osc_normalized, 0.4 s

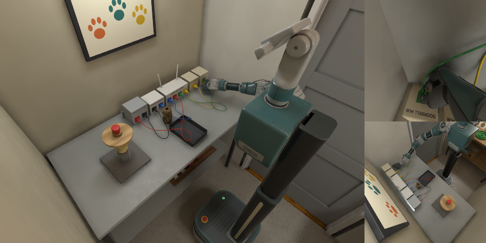R 680 -456 44, 80 -59 -4, 5 13 -99, 1, tips 12 35 125, 16 58 126, 6 45 63, -10 43 55, -22 42 50. Base. Camera -91 598 961, 48 -49 -73, -70 -71 2

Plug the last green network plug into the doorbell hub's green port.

[0.022, 0.001, 0.000, 0.000, 0.000, 0.000, 1.00, -0.005, 0.012, 0.000, 0.001, -0.007, -0.003, 0.000, 0.000, 0.000, 0.000, 0.000, 0.000, 0.000, 0.000, 0.000, 0.000, 0.000, 0.000]
